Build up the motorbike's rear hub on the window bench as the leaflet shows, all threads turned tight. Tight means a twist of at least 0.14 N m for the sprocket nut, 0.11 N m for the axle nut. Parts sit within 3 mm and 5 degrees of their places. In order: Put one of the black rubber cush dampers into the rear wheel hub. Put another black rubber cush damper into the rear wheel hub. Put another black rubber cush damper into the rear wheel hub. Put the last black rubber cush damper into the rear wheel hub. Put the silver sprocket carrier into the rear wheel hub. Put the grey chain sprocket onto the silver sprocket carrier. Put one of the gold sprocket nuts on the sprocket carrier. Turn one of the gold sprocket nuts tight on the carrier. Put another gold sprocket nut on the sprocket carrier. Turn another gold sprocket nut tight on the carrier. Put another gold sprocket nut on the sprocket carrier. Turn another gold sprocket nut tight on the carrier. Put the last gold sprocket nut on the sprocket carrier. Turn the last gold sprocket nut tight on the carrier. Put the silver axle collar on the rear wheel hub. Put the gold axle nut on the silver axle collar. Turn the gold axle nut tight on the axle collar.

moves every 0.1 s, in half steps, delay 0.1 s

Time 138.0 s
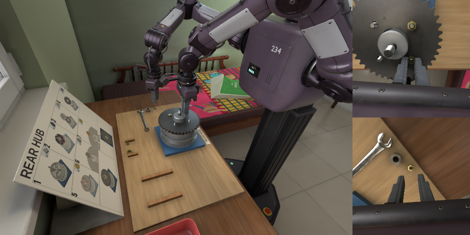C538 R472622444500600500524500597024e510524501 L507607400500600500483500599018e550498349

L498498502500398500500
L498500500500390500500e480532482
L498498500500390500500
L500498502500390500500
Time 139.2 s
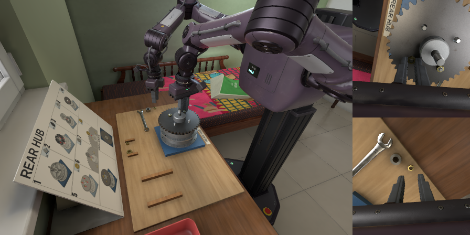C538 R472622444500600500524500597024e510524501 L505607401500600500417501444012e542513340

hold
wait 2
L506498499500546500500
L508498501500594500500
L508498501500608500500e512470517
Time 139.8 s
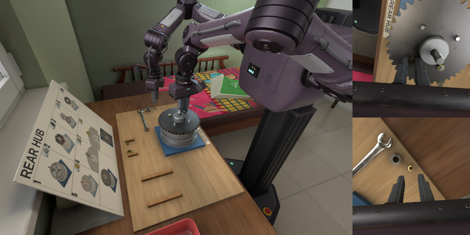C538 R472622444500600500524500597024e510524501 L505607401500600500406500466012e543510341

L508498499500608500500e514468518
L508498499500610502500e514470518
L508498497502608502500e516472518
L506498497502608500500
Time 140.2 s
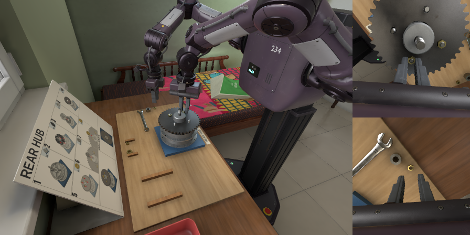C538 R472622444500600500524500597024e510524501 L506607401500600500412500548012e546503345

L505498495500610500510
L505498495500610502506
L503498496500592502500e515478522
L502498500500514500500
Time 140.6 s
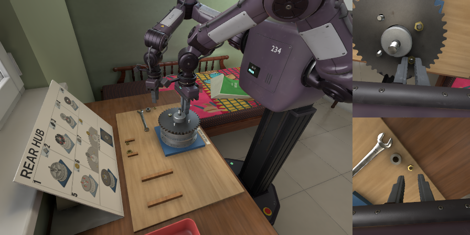C538 R472622444500600500524500597024e510524501 L507607400500600500475500597012e550497349

L502498502500434500500
L500500502500398500500e480528482
L498500500500390500500
L498498500500390500500
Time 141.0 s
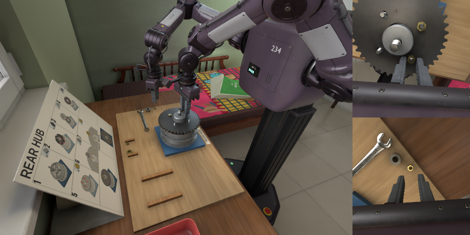C538 R472622444500600500524500597024e510524501 L507608401501600500434500575018e547502345

L500498502500392500500e482530488
L500500500498392500500
L498500500498392500488
L498498498500392500500e485532490
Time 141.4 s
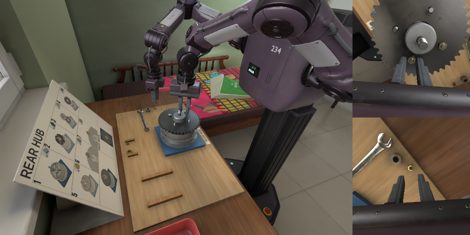C538 R472622444500600500524500597024e510524501 L506607401500600500400500501018e543509342

L498498496500406500500
L502498498500484500500
L506500501500568500500e505482511
L508500501500604500500
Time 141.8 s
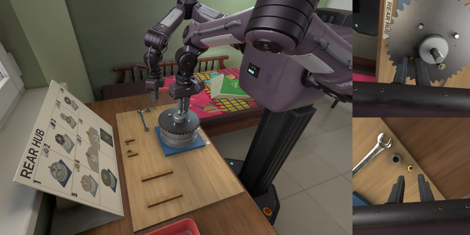C538 R472622444500600500524500597024e510524501 L505607401500600500406500467012e543510341

L508500499500608500500e514470516
L508500499502608500500e516470518
L508500497502610500500e516472518
L508500497500610502500e516474518
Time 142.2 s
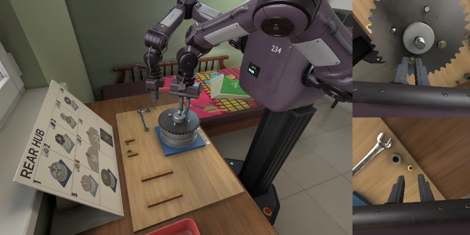C538 R472622444500600500524500597024e510524501 L506607401501600500412501547012e546503345

L505500495500608502510e517474520
L505500495500608500506
L503500496500594500500
L504500500500516500500
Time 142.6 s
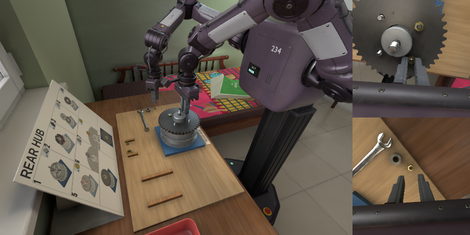C538 R472622444500600500524500597024e510524501 L507607400500600500475500597012e550498349

L502500502500434500500e487518490
L498498502500396500500
L498498502500390500500
L498498500500392500500e480530484
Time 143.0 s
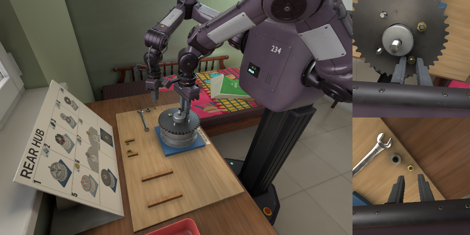C538 R472622444500600500524500597024e510524501 L507608401501600500434500575018e546503345

L500498500500392500500
L500498500498392500500
L498500500498390500488e483532492
L498500498500392500500
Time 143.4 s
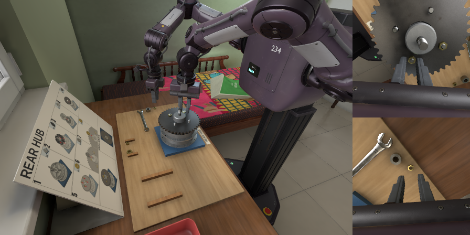C538 R472622444500600500524500597024e510524501 L506607401500600500400500501018e543509342

L498498498500400500500
L500498498500438500500
L502500498500478500500
hold
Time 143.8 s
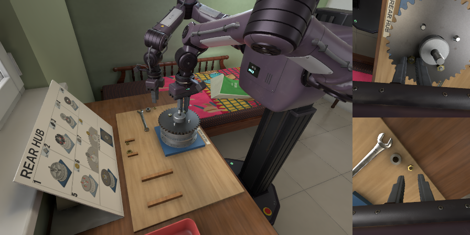C538 R472622444500600500524500597024e510524501 L505607401500600500417500445013e541514340

hold
hold
hold
L506500499500548500500e506484513
L508500501500594500500
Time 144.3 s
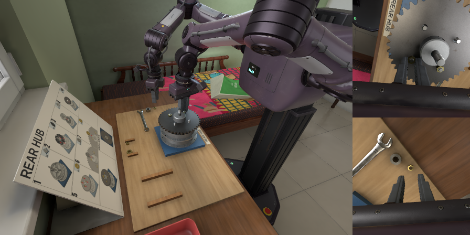C538 R472622444500600500524500597024e510524501 L505607401500600500410501457012e542512341

L508500499500608500500
L508500499500608500500e514470516
L508500497500608502500e517468520
L508500497500608502500e516470518
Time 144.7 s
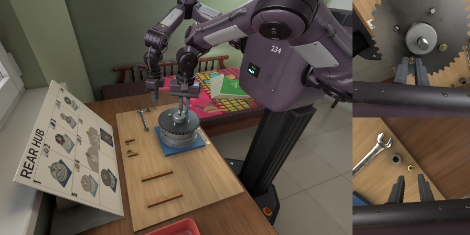C538 R472622444500600500524500597024e510524501 L506608401500600500408500538012e545505344

L506500497500608500500e515472520
L505500495500610500510
L505500495500610500506
L503500496500594500500
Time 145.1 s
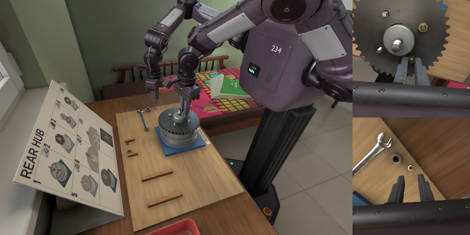C538 R472622444500600500524500597024e510524501 L507608400501600500466500594012e549499348

L502500500500516500500e503496506
L502498502500432500500
L500498502500396502500
L498498500500390500500e482530482
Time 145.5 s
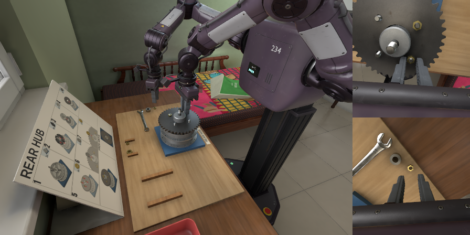C538 R472622444500600500524500597024e510524501 L507608401500600500442500581018e547501346

L498498500500390500500
L498498502500392500500
L500498502500392500500e480532488
L498500498498392500488
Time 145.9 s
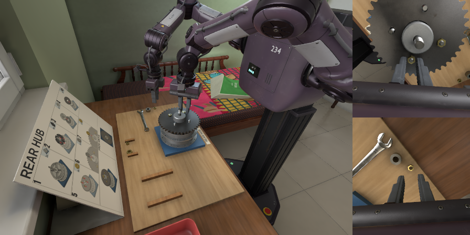C538 R472622444500600500524500597024e510524501 L506607401500600501401500511018e544508342

L498500498500392500500
L500500498500406500500e489526493
L502498498500484500500
L506498499500566500500
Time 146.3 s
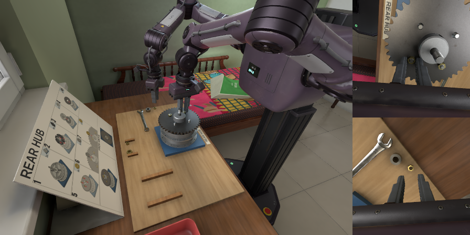C538 R472622444500600500524500597024e510524501 L505608401500600500409500459014e542512340

L508498499500602500500e512470517
L508498499500610500500e515468520
L508498499500610500500e514470518
L508498497500610502500e514472518
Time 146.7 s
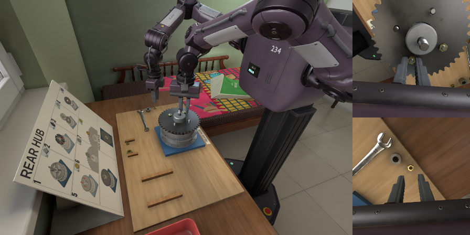C538 R472622444500600500524500597024e510524501 L506608401501600500408501538014e545506344

L506498497500608502500e516472518
L505498495500608500510
L505498495500610500504
L503498496500594502500e517476520
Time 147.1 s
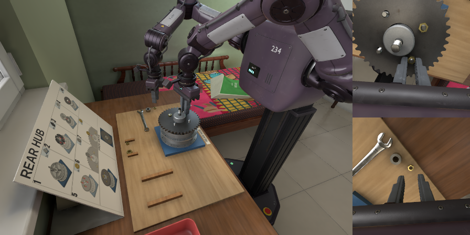C538 R472622444500600500524500597024e510524501 L507608400501600500467500594014e549499348

L502498500500516502500
L502498502500432500500
L500498502500396500500
L500500500500392500500e480530484
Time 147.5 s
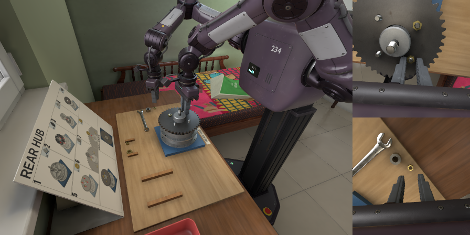C538 R472622444500600500524500597024e510524501 L507608401500600500442500581018e547502346

L498500500500392500500
L498498502500390500500
L500498500500390500500e483530490
L498500498500392500489
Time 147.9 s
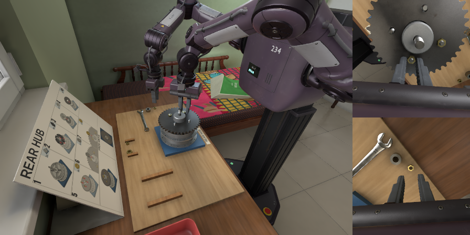C538 R472622444500600500524500597024e510524501 L506608401500600500401500511018e544508342

L498500498500392500500
L500500498500400498500e487528494
L500498498500438500500
L502498500500478500500
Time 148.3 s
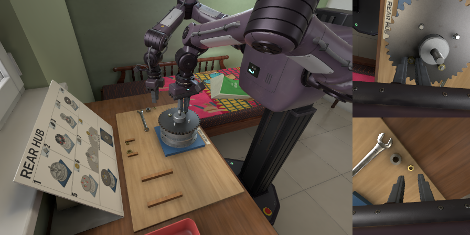C538 R472622444500600500524500597024e510524501 L505608401500600500416500446014e541513340

hold
hold
hold
hold
L504498500500548500500
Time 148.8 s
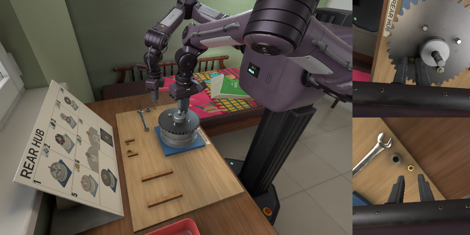C538 R472622444500600500524500597024e510524501 L505608401500600500417500444014e541513340

L506498501500594500500
L508498499500608502500e514470514
L508498499500608502500e516466516
L508498497500608500500e514470516
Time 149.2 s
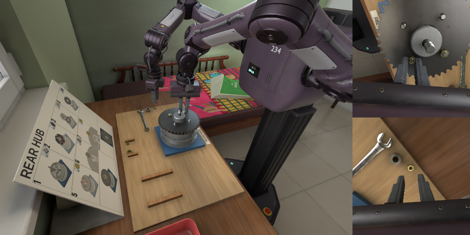C538 R472622444500600500524500597024e510524501 L506608401500600500402500518012e544507343

L508498497500608500500e514472518
L505498495500608502500e516472518
L505498495500608502510
L503498496500610502506
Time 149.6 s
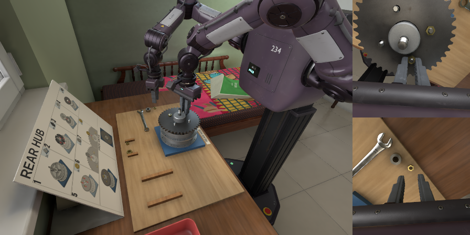C538 R472622444500600500524500597024e510524501 L507608401500600500447500585012e548501347

L503498496500594500500e517476522
L502498498500516500500
L500498502500432500500
L500498502500396500500
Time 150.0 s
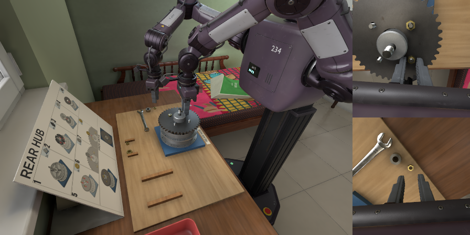C538 R472622444500600500524500597024e510524501 L507608401501600500460500592018e548500347

L500500500500390500500e480530484
L498500502500392500500
L498498502498392500500
L500498500498392500500e483530490
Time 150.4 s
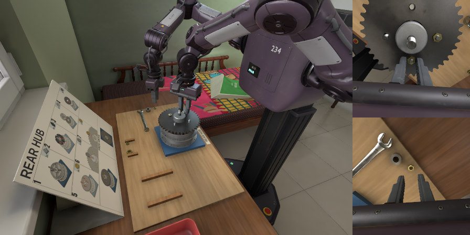C538 R472622444500600500524500597024e510524501 L506608401501600500405500532018e544507343

L498498498500390500488
L498500498500392500500
L500500498500406500500e489526493
L502498498500484500500
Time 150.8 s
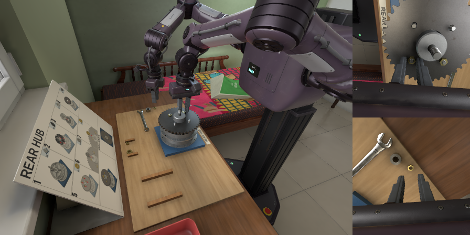C538 R472622444500600500524500597024e510524501 L505608401500600500411500454018e541513340

L506498499500568500500
L508498499500602502500e510472517
L508498499500608502500e515468520
L508498499500610500500e515470520
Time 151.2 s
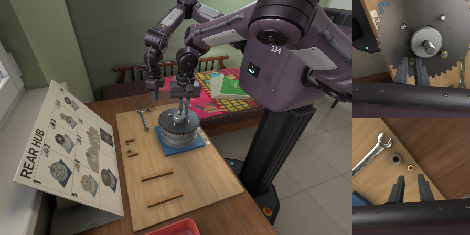C538 R472622444500600500524500597024e510524501 L506608401500600500402500517012e544508343

L508498499500610500500e515472520
L508498497500608502500e515472520
L508498497500608502510e517472520
L505498495500610500506e517474522
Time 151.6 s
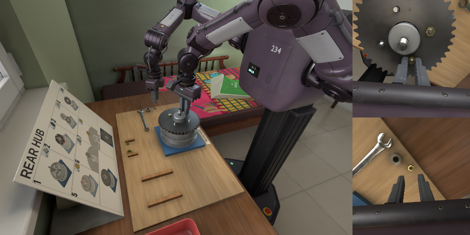C538 R472622444500600500524500597024e510524501 L507608401500600500447500585012e548501347

L505498495500594500500
L504498500500516500500
L502498502500432500500
L498500500500396500500e480528482
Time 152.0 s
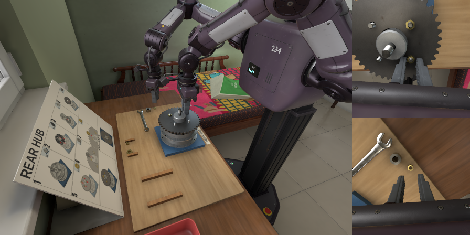C538 R473622444500600500524500597024e510524501 L507608401501600500460500592018e548500347

L498500500500390500500
L498498502500392500500
L498498502500392500500e483530490
L498498500498390500500
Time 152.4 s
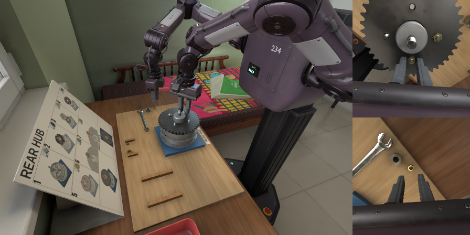C538 R472622444500600500524500597024e510524501 L506608401501600501405500531018e544507343

L498498498498392500488
L500500498500392500500
L500500498500400500500e489528491
L500498498500438500500
